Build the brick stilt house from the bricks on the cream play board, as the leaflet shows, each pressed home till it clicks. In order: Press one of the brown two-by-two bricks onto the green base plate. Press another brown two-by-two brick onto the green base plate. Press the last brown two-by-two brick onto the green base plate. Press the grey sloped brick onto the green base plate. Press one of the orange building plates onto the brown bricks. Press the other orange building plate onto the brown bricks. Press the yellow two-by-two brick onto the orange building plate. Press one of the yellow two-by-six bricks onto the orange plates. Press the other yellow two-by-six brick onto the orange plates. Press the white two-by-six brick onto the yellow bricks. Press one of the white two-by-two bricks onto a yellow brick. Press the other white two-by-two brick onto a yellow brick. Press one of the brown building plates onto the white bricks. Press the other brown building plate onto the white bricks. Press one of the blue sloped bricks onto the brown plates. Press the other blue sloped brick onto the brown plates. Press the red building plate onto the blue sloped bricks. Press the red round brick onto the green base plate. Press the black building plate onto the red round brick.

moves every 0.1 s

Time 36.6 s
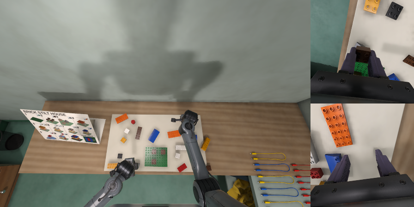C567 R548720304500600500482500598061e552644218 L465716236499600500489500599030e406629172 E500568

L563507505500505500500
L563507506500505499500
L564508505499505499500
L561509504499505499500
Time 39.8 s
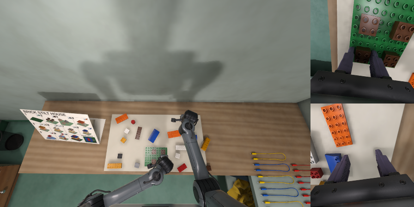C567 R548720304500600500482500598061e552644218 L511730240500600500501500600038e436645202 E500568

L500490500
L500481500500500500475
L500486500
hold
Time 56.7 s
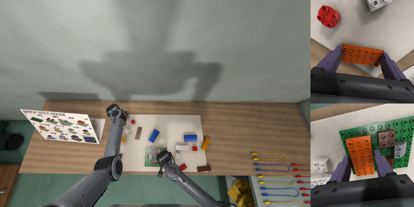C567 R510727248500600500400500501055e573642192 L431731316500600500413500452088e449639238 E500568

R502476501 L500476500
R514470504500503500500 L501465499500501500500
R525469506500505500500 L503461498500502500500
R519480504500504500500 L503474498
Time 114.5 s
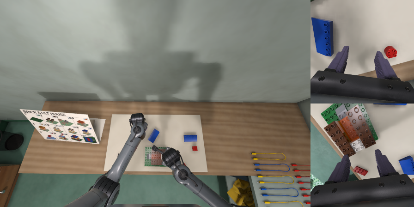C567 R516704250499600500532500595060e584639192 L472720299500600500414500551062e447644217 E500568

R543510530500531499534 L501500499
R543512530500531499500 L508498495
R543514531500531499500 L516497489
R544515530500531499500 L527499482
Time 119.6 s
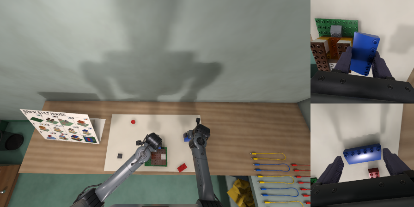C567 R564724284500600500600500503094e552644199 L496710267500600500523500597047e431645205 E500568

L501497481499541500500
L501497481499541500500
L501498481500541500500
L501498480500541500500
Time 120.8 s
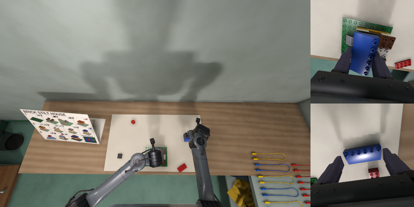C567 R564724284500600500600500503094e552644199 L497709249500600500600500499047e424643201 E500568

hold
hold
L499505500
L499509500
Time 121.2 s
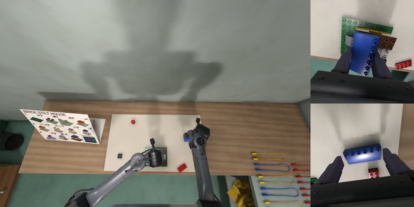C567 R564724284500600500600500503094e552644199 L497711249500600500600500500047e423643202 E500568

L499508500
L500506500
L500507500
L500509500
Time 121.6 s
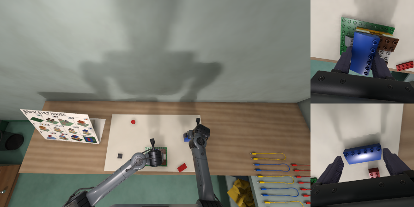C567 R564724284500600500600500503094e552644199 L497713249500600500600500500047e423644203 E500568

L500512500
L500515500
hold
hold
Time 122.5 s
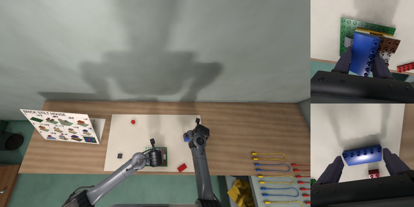C567 R564725284500600500600500503094e551644200 L497714249499600500600501500047e423644204 E500568

R500506500
R500504500 L500501500500500500500
hold
hold
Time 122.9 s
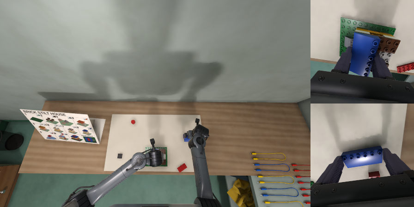C567 R564727284500600500600500503094e550644201 L497714249499600500600501500047e423644204 E500568

hold
R500500500500500500460 L500501500500500500510
R500500500500500500460 L500501500500500500508
R500501500500500500460
R500501500500500500460
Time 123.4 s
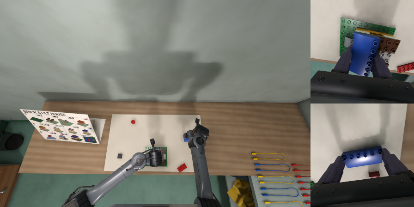C567 R564727284500600500600500503089e550644201 L497714249499600500600501500047e423644204 E500568

R500501500500500500490
R500501500500500500490
R500501500500500500490
hold
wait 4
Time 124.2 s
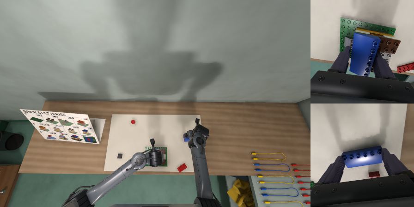C567 R564727284500600500600500503088e550644201 L497714249499600500600501500055e423644204 E500568

R500489500 L500488500
R500476500 L500473501
R498463499500498500500 L499459502500498500500e507499479
R494455496500495500500 L495454506500495500491
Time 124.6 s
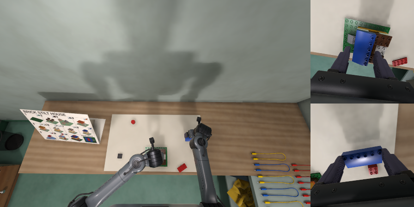C567 R563715284500600501600499505088e554644197 L497701250500600500600500502055e425643198 E500568

R482455489500486500500 L484470522500484500500
R470461482499477500500 L473491540500472501500
R461472478499471501500 L467506548500466501500
R459482476499468501500e521493485 L467514548501466500500
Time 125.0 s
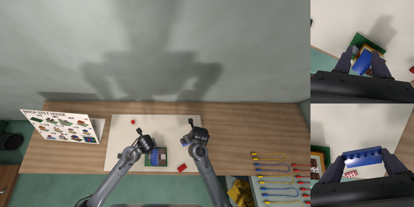C567 R552701277501600501594499534088e570642190 L487697264500600500593501537046e430643195 E500568

R456489474499467500500e519494489 L466518548501466500500
R456492474500466500500e519495495 L467520548501466500500
R456496474500466501500e517497501 L468522548501467500500
R456499474499466501500 L468524547501467500500
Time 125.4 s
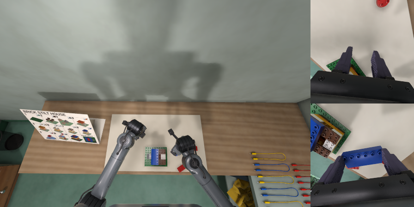C567 R530697263501600500560499580088e580639188 L470707287500600500558500581046e435645202 E500568

R455501474499466501500 L468526546501467501500
R456503475500467501500 L469527546501468501500
R460505477500470501500 L472526541501471500500
R467505481500474501500 L477524534501476500500
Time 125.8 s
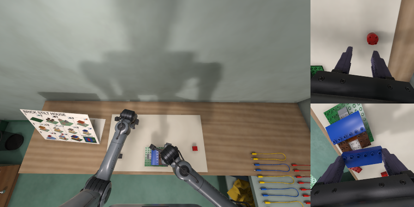C567 R513698252500600500517499599088e583640195 L457718305500600500516500599046e439645217 E500568

R475505485499481501500 L484520524500483500500
R483504491500488500500 L490514515500490500500
R492504495500494500500 L496508507501496500500
R498504499
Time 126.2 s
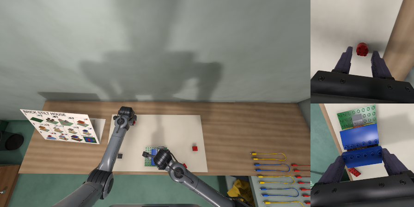C567 R507700249500600500501500600088e582641199 L454724310500600500503500600046e440644224 E500568

R500503499
hold
hold
hold
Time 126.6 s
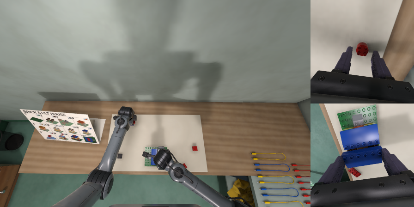C567 R507701249500600500501500600088e582641198 L454724310500600500504500600046e440644224 E500568

R501504501
R501508501500499500500
R501510501
R500510500
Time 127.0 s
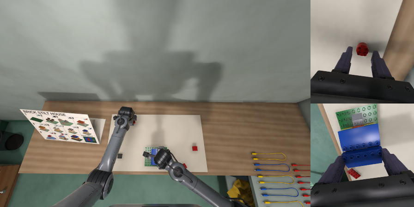C567 R507703249500600500500500600088e581641198 L454724310500600500504500600046e440644224 E500568

R499509500
R499508500
R500506501
R500505500
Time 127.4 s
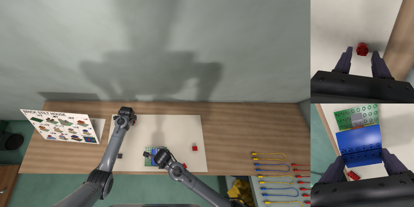C567 R507707249500600500500500600088e581641198 L454724310500600500504500600046e440644224 E500568

R500506500
R500509500
R500512500
R500513500
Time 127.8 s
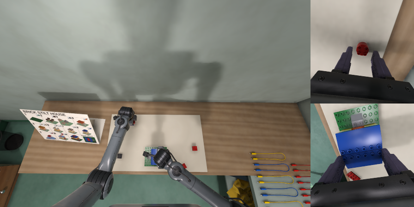C567 R506708249500600500500500600088e580641197 L454724310500600500504500600046e440644224 E500568

R500513500
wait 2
R500507500
R500502500500500500510
R500501500
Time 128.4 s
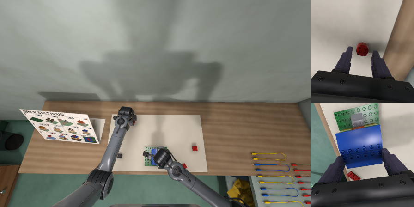C567 R507708249500600500500500600088e580641198 L454724310500600500504500600046e440644224 E500568

hold
hold
hold
hold
R500497500
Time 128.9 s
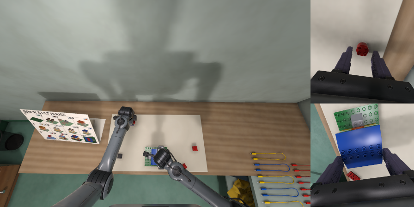C567 R507708249500600500500500600094e580641197 L454724310500600500504500600046e440644224 E500568

R500493500500500500472
R500494500
hold
hold
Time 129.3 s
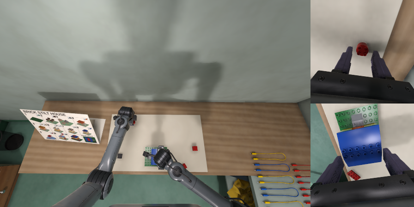C567 R507706249500600500500500600094e580641198 L454724310500600500504500600046e440644224 E500568

hold
hold
hold
hold
R502500500
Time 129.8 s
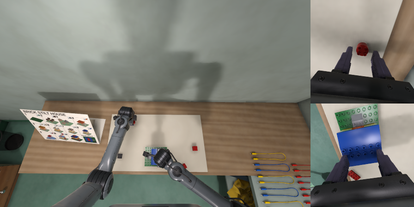C567 R507706249500600500500500600066e580641198 L454724310500600500504500600046e440644224 E500568

R513500500
R523501500 L500500500
R518506499
R506511499
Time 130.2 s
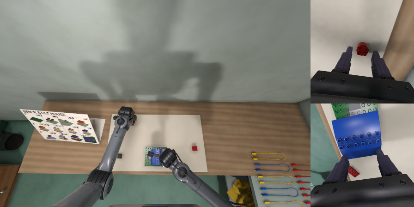C567 R513707249500600500500500600066e583640193 L454724310500600500504500600046e440644224 E500568

R499512500
R499512501
R500514500
R500517500
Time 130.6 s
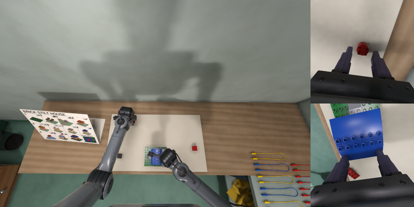C567 R513710249499600500500500600066e582640192 L454724310500600500504500600046e440644224 E500568

R500516500
hold
hold
R500507500500500499500
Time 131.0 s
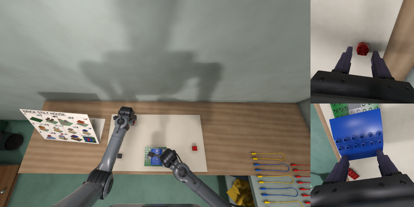C567 R513710249498600500500500600066e582640192 L454724310500600500504500600046e440644224 E500568

R500498500500500500500
R501487500
R504478498500498499500
R521491488500490499500
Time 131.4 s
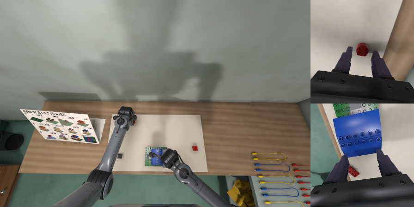C567 R514706249498600500499500600066e584639191 L454723310500600500504500600046e440644224 E500568

R538511478500481499479
R548524471500476499500
R548528472500476500500e529475473
R543529476500479500500e529478486
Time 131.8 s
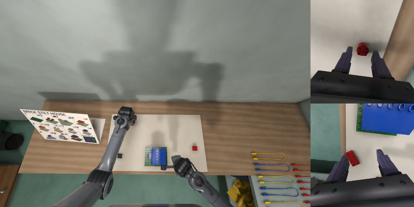C567 R533713238499600500466500594065e596630179 L454724310500600500504500600046e440644224 E500568

R536527481500482500500e525484496
R523523486500488500500e517491501
R513517491500494499500e509496503
R505509497500497500500e503499502
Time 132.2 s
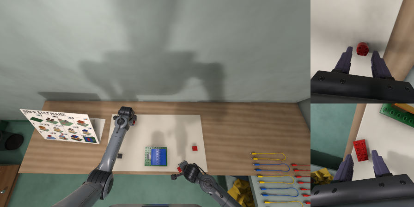C567 R544723232500600500449500586045e604625178 L454724310500600500504500600046e440644224 E500568

R501503500500499500500e501500501
hold
hold
R500510500
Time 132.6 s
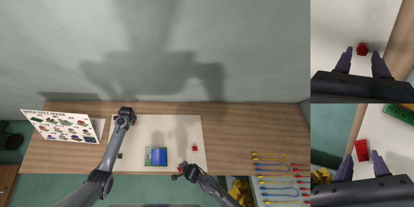C567 R545723232500600500448500585045e604625179 L454724310500600500504500600046e440644224 E500568

R500519500
R499519500
R499514500
R500509500
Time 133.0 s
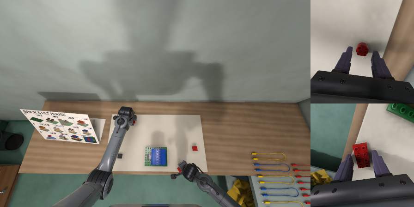C567 R545731232500600500448500585045e602627181 L454724310500600500504500600046e440644224 E500568

R500504500
R500501500
hold
R500501500500500500460
R500501500500500500460
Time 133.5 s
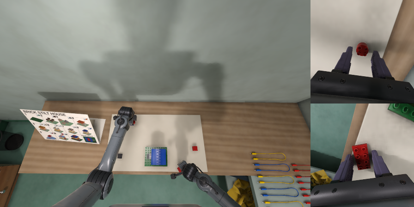C567 R545732232500600500448500585045e601628181 L454724310500600500504500600046e440644224 E500568

R500500500500500500460
hold
R500500500500500500462
hold
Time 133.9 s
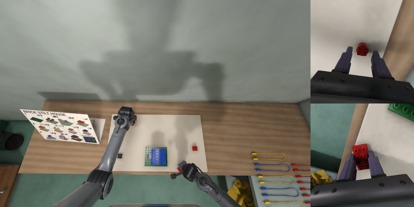C567 R545732232500600500448500585031e602628181 L454724310500600500504500600046e440644224 E500568

hold
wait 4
R500488500
R499475500
R497462501500498500500e509490492
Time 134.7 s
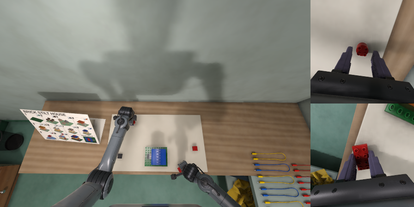C567 R544727232500600500448500585031e603626179 L454724310500600500504500600046e440644224 E500568

R493452503500494500500
R483450508500487500500
R471454513500480500500
R461465518500473499500
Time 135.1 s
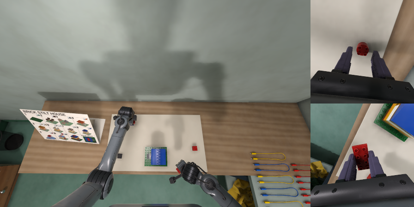C567 R537706235499600501433499574031e601626177 L454724310500600500504500600046e440644224 E500568

R455478520499468499500
R451490522499465500500
R451498521500465500500
R457504520500469500500
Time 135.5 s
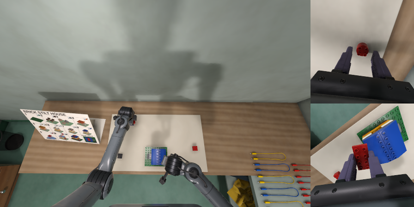C567 R516700243501600500405500531031e584638187 L454724310500600500504500600046e440644224 E500568

R464507517500474501500
R473508510500481501500
R483507507500488500500
R492506504500494500500
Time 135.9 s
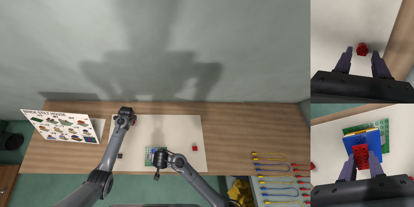C567 R505703249500600500400500503031e574642197 L454724310500600500504500600046e440644224 E500568

R498504501
R500502499
hold
hold
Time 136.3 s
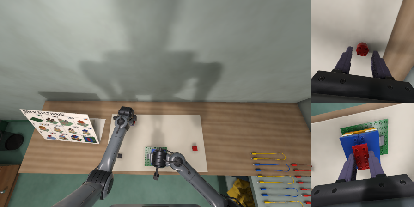C567 R503704249500600500400500499031e574643198 L454724310500600500504500600046e440644224 E500568

hold
R501505500
R501509500
R501509500
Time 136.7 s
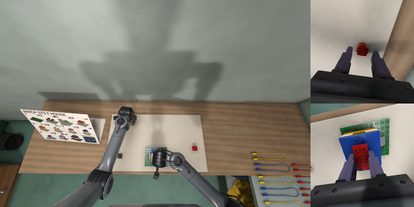C567 R504707249500600501400500499031e575643199 L454724310500600500504500600046e440644224 E500568

R500506500
R500507500
R500510500
R500511500
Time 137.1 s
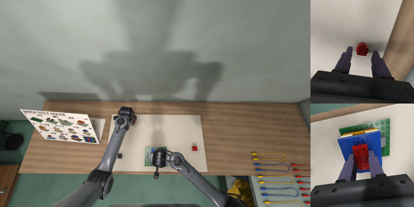C567 R503708249500600500400500499031e576643201 L454724310500600500504500600046e440644224 E500568

R500511500
R500511500
hold
hold
R500506500 L499508500
